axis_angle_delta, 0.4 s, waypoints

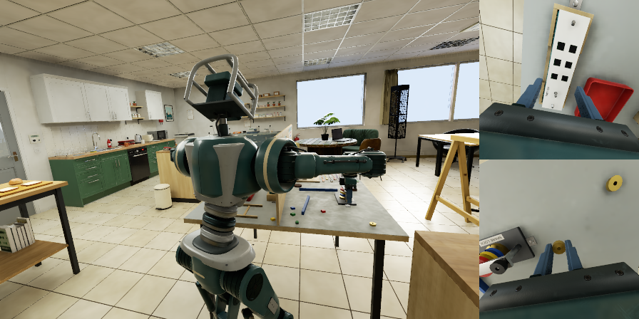R 554 -320 66, 1 0 -100, -96 -29 -1, 24. L 462 422 84, 1 0 -100, 37 -93 0, 64. Base. Camera -547 -538 492, 76 62 -19, 62 -78 -7

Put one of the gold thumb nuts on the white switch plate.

right position: 0.6 8.4 2.4; rotation: 0.00 0.01 1.00 28.5; gripper: 0.0
left position: 0.0 0.0 0.8
